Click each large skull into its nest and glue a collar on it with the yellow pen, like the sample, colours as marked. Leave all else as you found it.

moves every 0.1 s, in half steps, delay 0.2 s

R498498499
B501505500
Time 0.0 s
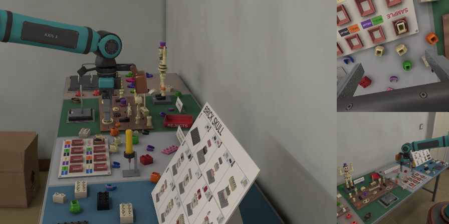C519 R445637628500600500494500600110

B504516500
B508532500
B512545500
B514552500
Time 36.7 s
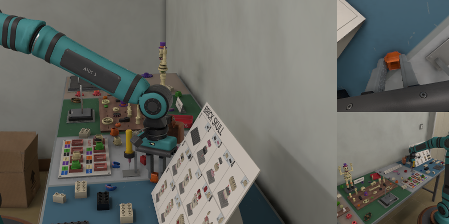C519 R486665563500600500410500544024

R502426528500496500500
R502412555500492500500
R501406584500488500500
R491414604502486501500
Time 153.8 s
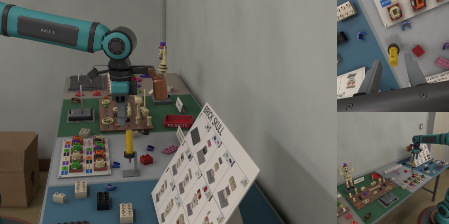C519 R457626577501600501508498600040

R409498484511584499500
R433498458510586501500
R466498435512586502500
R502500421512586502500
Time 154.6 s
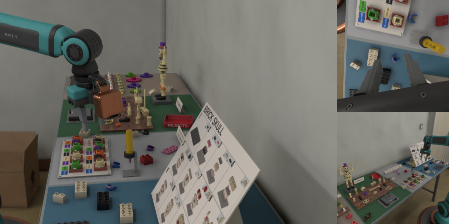C519 R445626561507599511589489545040

R535562456515584507500
R524580472515584507500
R514590483514584509500
R509596490516580509500
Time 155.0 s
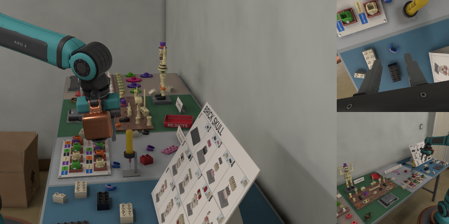C519 R452635552510598516599491495040

R506600495516574509500
R503590499511554505500
R500570500505532504500
R497542501
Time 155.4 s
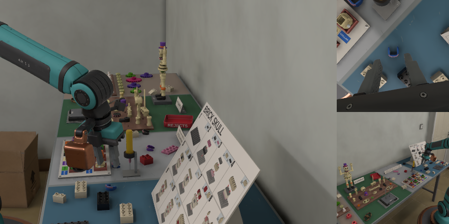C519 R454652551513597520588499452040

hold
R499502502500500500500
hold
hold
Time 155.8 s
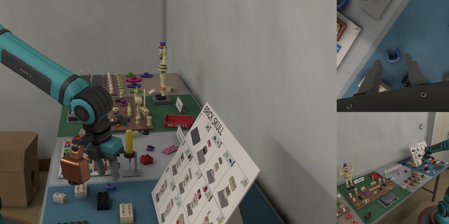C519 R454658551513597520585500447040

R497498501
hold
R499506502
R501518504500502500500
R502528507
R501534509
R503534509500502500500
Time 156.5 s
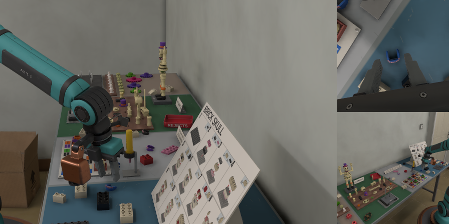C519 R454660551513597520584500446040

R503530509
R502522507
R499512504
hold
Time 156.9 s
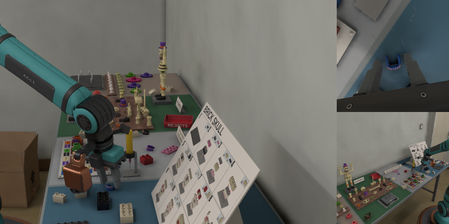C519 R455666553513597520584500446040

hold
hold
R500498500498500499497
R500498500498500499497
R497498501500500500497
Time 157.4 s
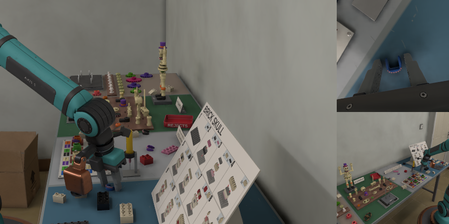C519 R455667553513597520584500445040

R497498501
R497498501500500500497
hold
R499496502500500500497
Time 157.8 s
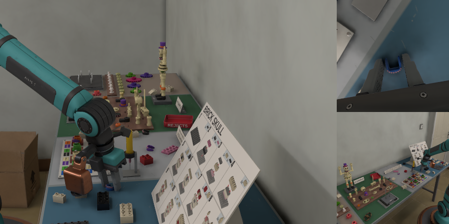C519 R455667553513597520584500445031

hold
R498498499500500500497
hold
R498488499500500500497
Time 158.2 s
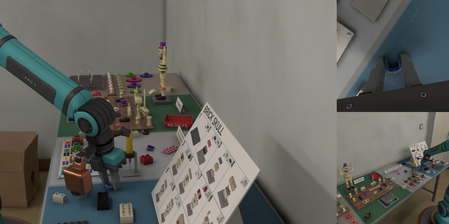C519 R455667553513597520584500445029

R499470502500500500497
R496444505500506500497
R493420515497518501497
R486410531497538501497
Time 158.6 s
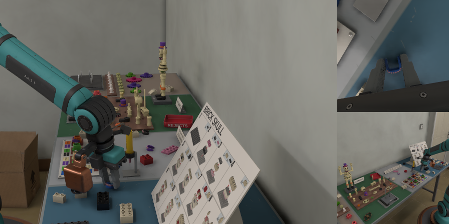C519 R455663553513597520583500445028

R476416557497558501497
R468442582497570501497
R461470597498576499497
R460502601501578498497
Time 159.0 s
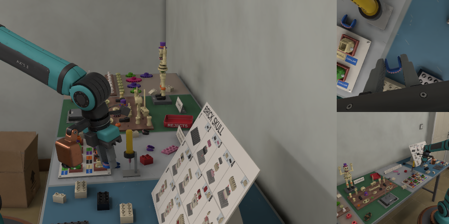C519 R451649561517598514564500423028

R461526597503576497497
R468540582503562497497
R476542564503542497497
R483532541503522499497
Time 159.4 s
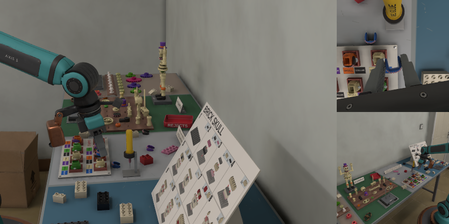C519 R445652578522597505524499403028

R490518520502508501497
R496506507500502500497
R497500501500500500497
R498498499500500500497
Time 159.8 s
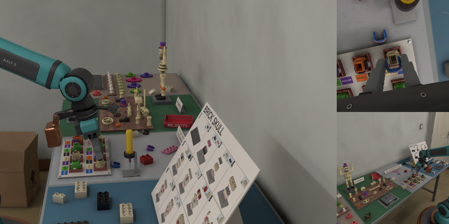C519 R443656583523597503515500401028

R498498499
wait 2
R498510499
R500520500501500498500
R500528500
